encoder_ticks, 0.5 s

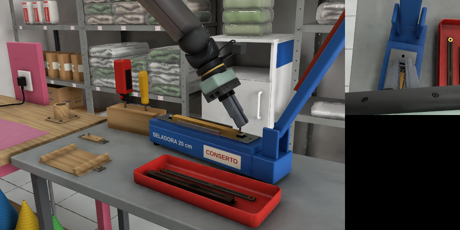R joints 45 56 14 76 -60 48 -78, 523 -496 920, -9 -54 -84, -99 16 0, 8. Torso joints 577. Base. Camera -240 -616 1169, 89 34 -29, 35 -94 -3
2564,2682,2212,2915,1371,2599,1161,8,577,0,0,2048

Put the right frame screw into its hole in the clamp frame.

2581,2705,2210,2880,1375,2594,1131,0,577,0,0,2048
